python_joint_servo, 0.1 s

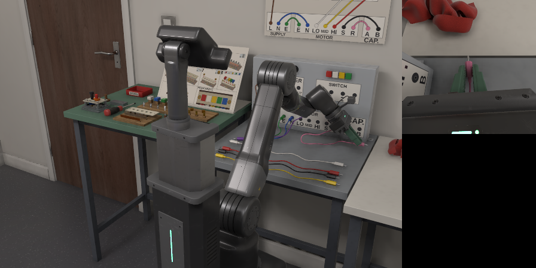R joints -6 44 70 -49 68 103, 695 -128 39, 18 -68 -71, -97 -24 -3, 12. Torso joints 217. Base. Camera -795 -580 671, 71 59 -38, 63 -78 -2
arm.servo_j([-0.112, 0.763, 1.216, -0.854, 1.179, 1.805])
arm.gripper.move(0.012)
torso.move(0.217)
base.move(0.000, 0.000, 0.000)

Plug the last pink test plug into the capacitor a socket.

arm.servo_j([-0.130, 0.681, 1.273, -0.861, 1.106, 1.697])
arm.gripper.move(0.000)
